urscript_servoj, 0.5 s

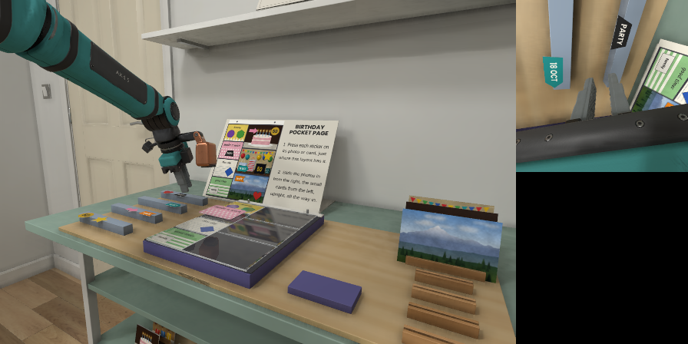R joints 0 9 102 -10 51 88, 796 -26 75, 31 -13 -94, 94 14 29, 19. Camera -8 -464 288, 95 26 -19, 26 -97 0
servoj([-0.0046, 0.1497, 1.7843, -0.1689, 0.8907, 1.5354])
rq_move(211)

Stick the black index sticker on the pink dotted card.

servoj([-0.0678, 0.0964, 1.9272, -0.4522, 0.4987, 2.1234])
